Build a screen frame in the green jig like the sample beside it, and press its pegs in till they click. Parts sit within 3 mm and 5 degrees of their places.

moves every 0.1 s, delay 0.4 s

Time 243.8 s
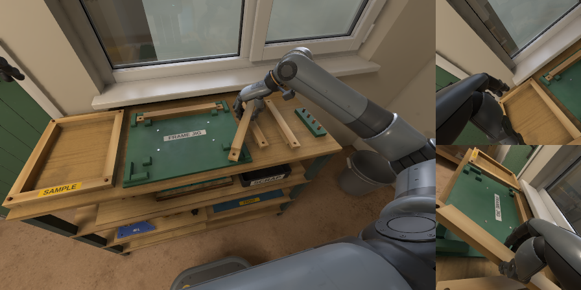C550 R522600367501600500405501532024t517529623i526570625m506569624r485569621e602571298 L389544322501600500526500403096t517513622i529394623m506393625r482393621e370550230 E486550

R470500479500519500500
R471500479500519500500
R471500479500520501500
R471499479500520501500
R471499478500519500500
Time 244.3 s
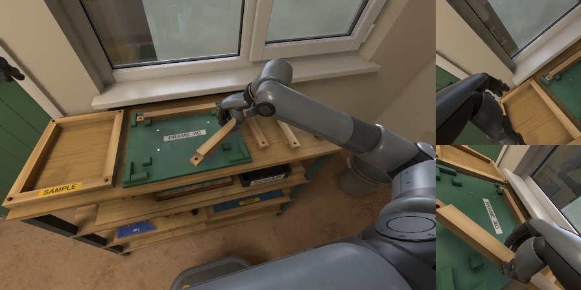C550 R506600355501600499422501563024t517529623i526570625m506569624r485569621e602574297 L389544322501600500526500403096t517513622i529394623m506393625r482393621e370550230 E486550

R471500478500519500500
R471500479500519500500
R471500480500517500500
R471502480500514500500
R475507482500508500500
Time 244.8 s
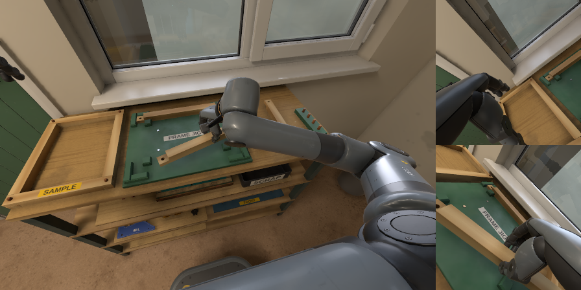C550 R490600343500600499450501586024t517529623i526570625m506569624r485569621e589581305 L389544322501600500526500403096t517513622i529394623m506393625r482393621e370550230 E486550

R479510485
R488511490
R495510495
R499506499
hold
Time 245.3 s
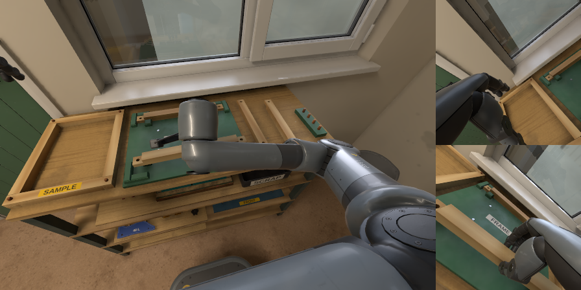C550 R476602333500600499472501596024t517529623i526570625m506569624r485569621e569586313 L389544322501600500526500403096t517513622i529394623m506393625r482393621e370550230 E486550

hold
hold
hold
hold
R501500500
hold
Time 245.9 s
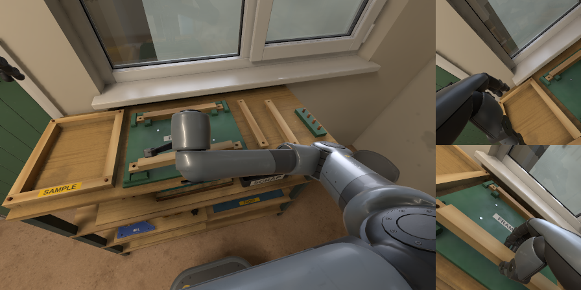C550 R473606331500600499472501596024t517529623i526570625m506569624r485569621e566588312 L389544322501600500526500403096t517513622i529394623m506393625r482393621e370550230 E486550

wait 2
R501500499500501500500
R501502499501501501500
R501503499
R501503499501500501500
R500504499
R500505500
R500505500
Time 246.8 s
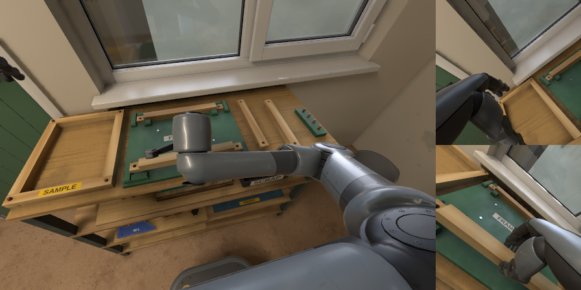C550 R474607331499600500473500596024t517529623i526570625m506569624r485569621e567589312 L389544322501600500525500403096t517513622i529394623m506393625r482393621e370550230 E486550

R500505500
R500505500
R501505500
R501506500
R501506500t504528489i499482494
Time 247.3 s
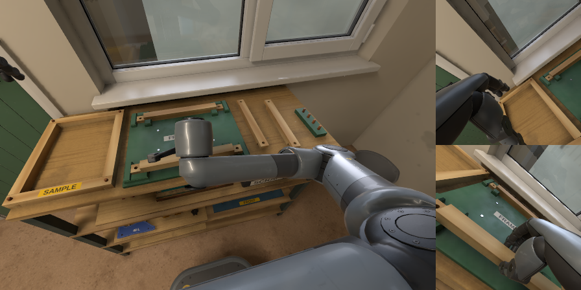C550 R474609331499600501472499596024t517529623i526570625m506569624r485569621e568590311 L389544322501600500526500403096t517513622i529394623m506393625r482393621e370550230 E486550

R501504500
hold
Rt504530488i499481494m500491497
hold
Rm500490497
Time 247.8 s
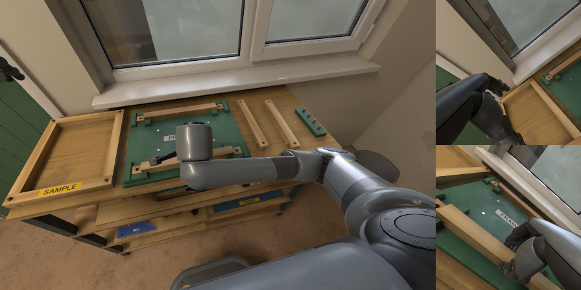C550 R474612331498600501473499596024t517529623i526569624m506569624r485569621e569590310 L389544322501600500526500403096t517513622i529394623m506393625r482393621e370550231 E486550

Rt502516496i499490498m500495499r500498500
R500501500t500499500i500499500m500499500r500499500
R500500500i500501500m500501500r500501500
Rt500499500i500502500m500502500r500502500
R501496499t500501500i500500499m500501500r500501500
R501490499t500500499i500501500m500501500r500501500e499495504
R501485501500499500500t500494500i500505500m500504500r500504500e500493506
R502481502500496500500t500492500i501506500m500505500e502492505
R507481506499491500500t500494501i500503500m500502500
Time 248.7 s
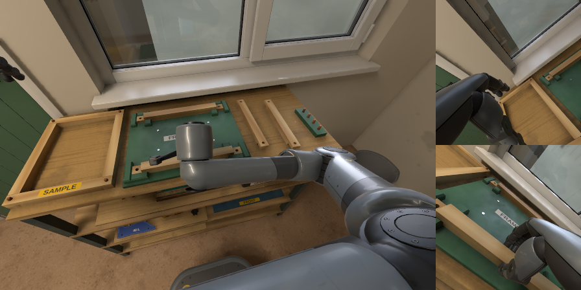C550 R474612331499600501473499596028t517526623i526572625m506571625r485570621e569590310 L389544322501600500525500403096t517513622i529394623m506393625r482393621e370550230 E486550

R514485512499486500500i500498500
R519491516500483500500
R521495518501482500500
R522499519500482500500
R523500519500482500500
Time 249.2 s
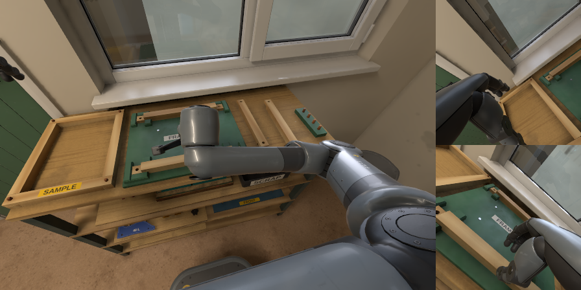C550 R476603333499600500464500593040t517519623i526576624m506575625r485574621e571587312 L389544322501600500526500403096t517513622i529394623m506393625r482393621e370550231 E486550

R523499519500482500500
R523499519500482500500
R522500519500482500500
R522500520500482500500
R522499520500481500500
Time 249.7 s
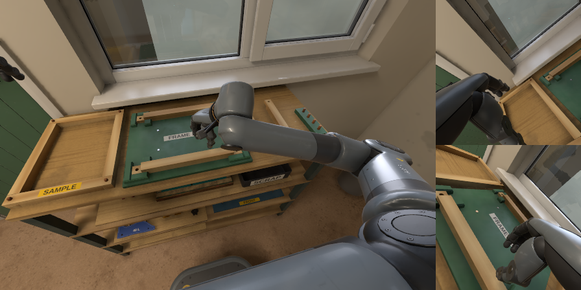C550 R488601343499600500435500576038t517519624i526574624m506574625r485574621e588581306 L389544322501600500525500403096t517513622i529394623m506393625r482393621e370550231 E486550

R522499519500481500500
R522500519500482500500
R522500519500482500500
R523500519500482499500
R523500519501482499500
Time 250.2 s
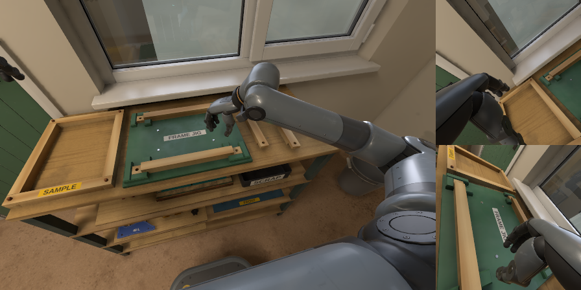C550 R500601354499600499413500549038t517519624i526574624m506574625r485574621e598573301 L389544322501600500525500403096t517513622i529394623m506393625r482393621e370550231 E486550

R522499519501481500500
R522500519500481500500
R522500519500482499500
R522500520500482499500
R522500519500482499500
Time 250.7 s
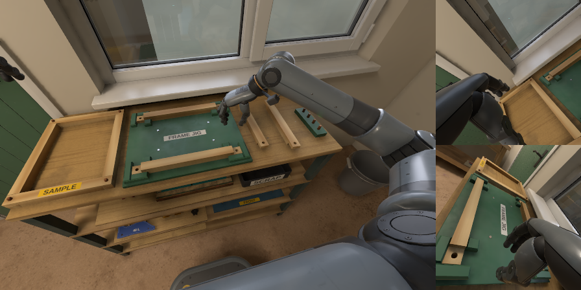C550 R512601364499600499401500517038t517519624i526574624m506574625r485574621e599570302 L389544322501600500525500403096t517513622i529394623m506393625r482393621e370550231 E486550

R521502518500483500500
R519505517501487500500
R517509515501492499500
R513511511500496499500
R507510506
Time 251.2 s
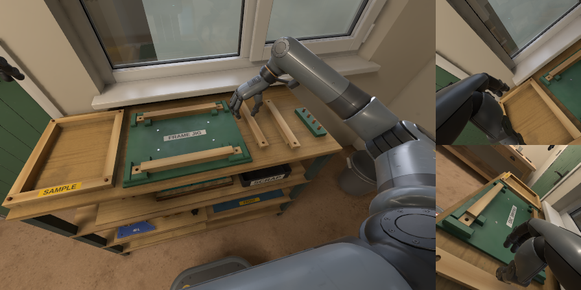C550 R524602374500600499402500483038t517519624i526574624m506574625r485574621e593569308 L389544322501600500526500403096t517513622i529394623m506393625r482393621e370550230 E486550

R503507502
hold
R500501500
hold
hold
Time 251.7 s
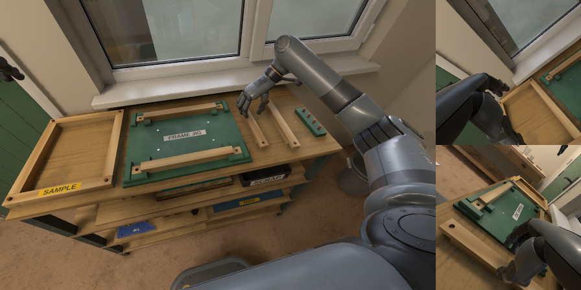C550 R530606380500600499404500472038t517519624i526574624m506574625r485574621e588568312 L389544322501600500526500403096t517513622i529394623m506393625r482393621e370550230 E486550

hold
R500504500
R500509500
R500514500
R500515500
R500512500
R500509500t500504500i500498500m500497500r500497500
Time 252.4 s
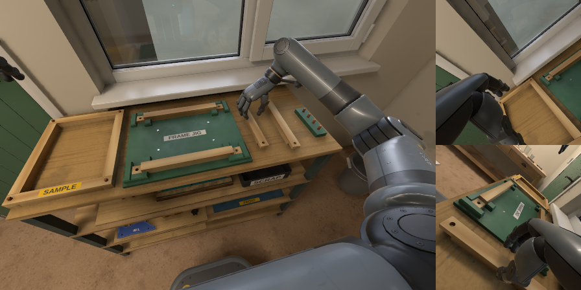C550 R530608380501600499404500472038t517519624i526574624m506574625r485574621e588569312 L389544322501600500526500403096t517513622i529394623m506393625r482393621e370550231 E486550

R500506500t500506500i500496500m500495500r500495500
R500504500t500506500m500495500
Rt500505500i500496500m500495500r500495500
Rt500504500i500496500m500495500r500495500
Rt500507498m500498499
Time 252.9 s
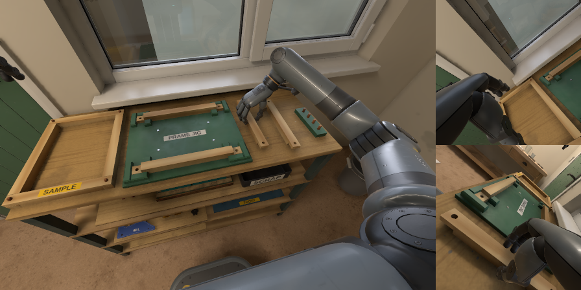C550 R530615380500600499404500472035t517521624i526573624m506573625r485573621e588572311 L389544322501600500526500403096t517513622i529394623m506393625r482393621e370550231 E486550

Rt502524492i499489497m500495498
R501499500t504538483i498481493m500491496r500495499
R500493500t505538483i498479493m500489496r500494498e503494500
R500485499t505537483i498478492m500487495
R498475499t504536484r501493498
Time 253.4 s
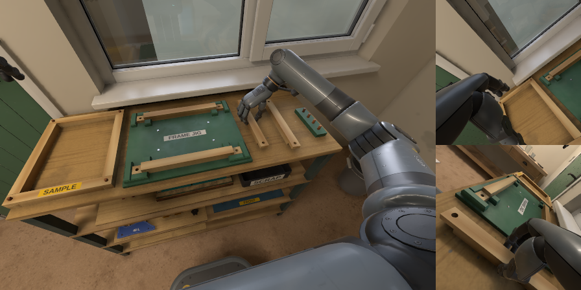C550 R530615380500600499404500472026t517526624i525569625m506568625r486567621e587572311 L389544322501600500526500403096t517513622i529394623m506393625r482393621e370550231 E486550

R494469498t504534485i498479493m500488496r500494498
R479472494t504531487i498481494m500489496
R463479490t503529489i499483495m500490497r500495499
R453489487t503527490i499484495m500491497r500496499
R449496486t502525492i499485496m500492498
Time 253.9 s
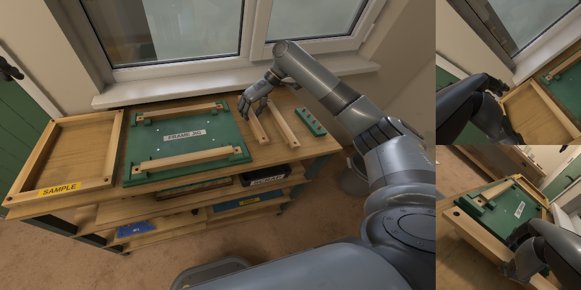C550 R530607380500600499404500472023t517528623i525569624m506568624r486567621e588569311 L389544322501600500525500403096t517513622i529394623m506393625r482393621e370550231 E486550

R448499486t502524492i499486496
R448499486t502523492e480502509
R449499486t502522493i499487497m500493498
R449500486
R448500486t502524492i499486496m500492497
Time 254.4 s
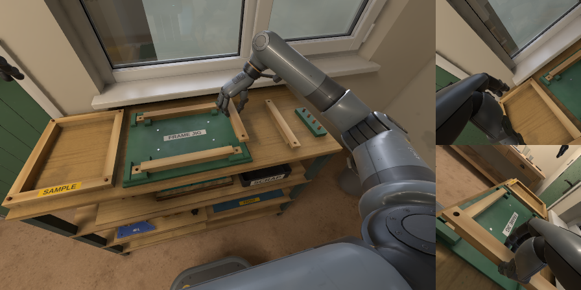C550 R508600374501600499404501472024t517528623i525569624m506568625r486567621e583568315 L389544322501600500526500403096t517513622i529394623m506393625r482393621e370550231 E486550

R448500486
R448500486
R449499486
R449499486
R449499486
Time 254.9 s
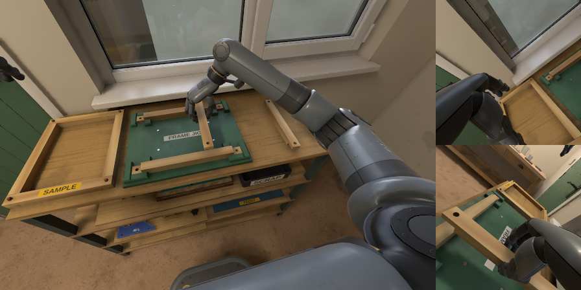C550 R480600367501600499404501472024t517527623i525569625m506568625r486567621e569570320 L389544322501600500526500403096t517513622i529394623m506393625r482393621e370550230 E486550

R449499486e465494502
R449500486e463491501
R451500487
R455500488500501501500
R463504490
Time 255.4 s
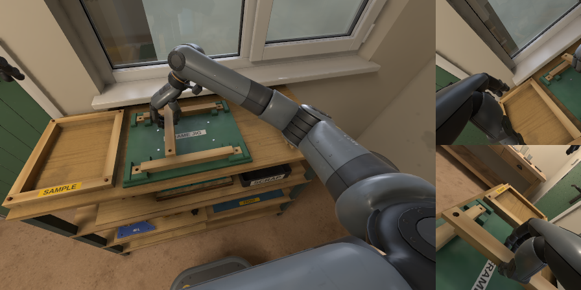C550 R452600359501600499404501472024t517527623i525568625m506568625r486567621e550570323 L389544322501600500526500403096t517513622i529394623m506393625r482393621e370550230 E486550

R472508492
R484509496
R493508498
R499505500
hold
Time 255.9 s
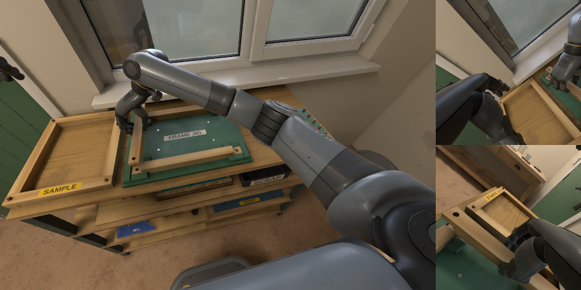C550 R428602352501600499404500473024t517527623i525568625m506568625r486567621e530566322 L389544322501600500526500403096t517513622i529394623m506393625r482393621e370550231 E486550

hold
hold
hold
R501501501502498501500
R501503502503496502500
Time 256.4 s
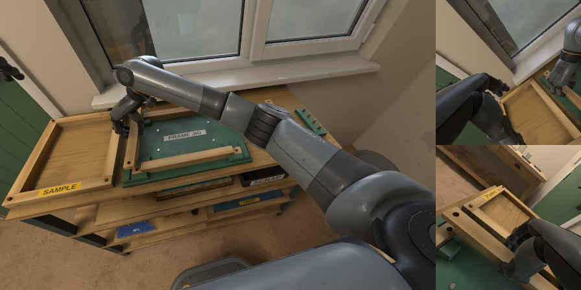C550 R425604351500600499404500473024t517527623i525568625m506568625r486567621e526566321 L389544322501600500526500403096t517513622i529394623m506393625r482393621e370550231 E486550

R501505501
R501505500501499501500
R500505500
R500505500
R501505499
R502504498
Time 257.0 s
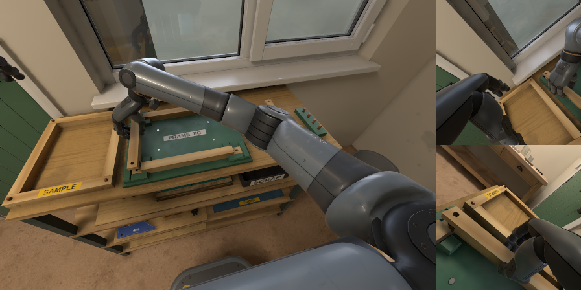C550 R426606352498600502405499469024t517527623i525568625m506568625r486567621e527567321 L389544322501600500526500403096t517513622i529394623m506393625r482393621e370550231 E486550

R502503498
R501504499
R501505500499500499500
R500505500498500499500
R500505501497500499500
